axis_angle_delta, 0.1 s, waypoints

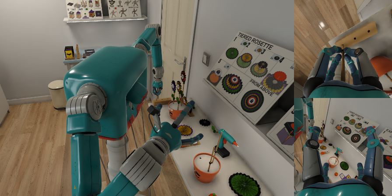R 350 -295 577, 25 96 -7, 89 -26 -37, 126, tips 0 -73 123, 72 0 123, 0 72 123, -72 0 123. L 82 633 112, -4 15 -99, 70 71 8, 12, tips 0 12 124, 13 0 124, 0 -14 124, -13 0 124. Base. Camera 386 -785 953, -23 82 -52, 96 27 1

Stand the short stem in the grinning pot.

right position: 0.0 0.0 0.0
left position: 0.0 0.1 -0.1; gripper: 0.0; thumb: 0.0 -0.8 -0.1; index: -0.8 0.0 -0.1; middle: 0.0 0.8 -0.1; ring: 0.8 0.0 -0.1
base: 0.0 0.0 0.0
